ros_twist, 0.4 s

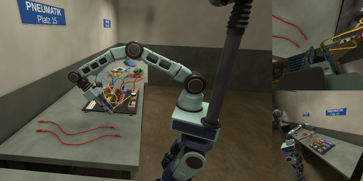R 474 143 981, -58 -29 -76, 36 -93 9, 33. Base. Camera 22 830 1445, 35 -86 -38, -92 -40 4

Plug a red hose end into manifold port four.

twist: {linear: {x: 0.035, y: -0.015, z: 0.032}, angular: {x: -0.01, y: 0.00, z: -0.01}}
gripper: {position: 0.043}
cmd_vel: {linear: {x: 0.000, y: 0.000}, angular: {z: 0.000}}
